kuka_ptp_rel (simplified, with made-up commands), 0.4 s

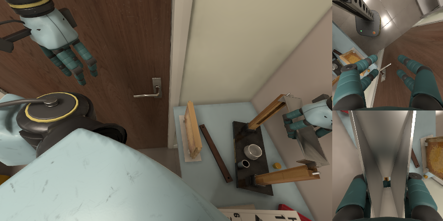R joints 89 38 -83 91 92 -94 -63, 503 -145 1127, -3 6 -100, -44 90 7, 0, tips 18 -7 129, 19 3 127, -19 5 127, -19 -5 128. L joints 74 140 -34 138 -46 108 108, 168 390 1291, 0 0 -100, -11 99 0, 41, tips 19 29 131, 19 -29 131, -19 -29 131, -19 29 131. Torso joints 832. Base. Camera 106 46 1519, 42 35 -84, 65 -76 0

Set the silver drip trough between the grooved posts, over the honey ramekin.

R: PTP_REL {A1 -4.29, A2 0.18, A3 -1.81, A4 0.05, A5 -3.43, A6 4.39, A7 -0.52}
R: SET_thumb({thumb_x 0.0, thumb_y -0.3, thumb_z 1.6})
R: SET_ring({ring_x 0.0, ring_y 1.0, ring_z -1.9})
L: GRIP(41.3)
